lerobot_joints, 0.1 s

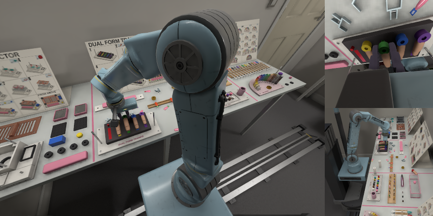R joints -13 10 20 118 -21 61 20, 391 197 62, 0 0 -100, -2 -100 0, 21. Torso joints 296. Base. Camera 13 155 502, 61 -26 -75, -38 -92 0
{"j1.pos": -13.4, "j2.pos": 10.1, "j3.pos": 19.6, "j4.pos": 118.1, "j5.pos": -20.7, "j6.pos": 61.4, "j7.pos": 19.6, "grip.pos": 29, "t1.pos": 296.4, "forward.pos": 0.0, "left.pos": 0.0, "turn_left.pos": 0.0}

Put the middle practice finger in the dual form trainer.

{"j1.pos": -13.5, "j2.pos": 10.6, "j3.pos": 19.4, "j4.pos": 118.5, "j5.pos": -20.6, "j6.pos": 60.3, "j7.pos": 20.4, "grip.pos": 16, "t1.pos": 296.4, "forward.pos": 0.0, "left.pos": 0.0, "turn_left.pos": 0.0}
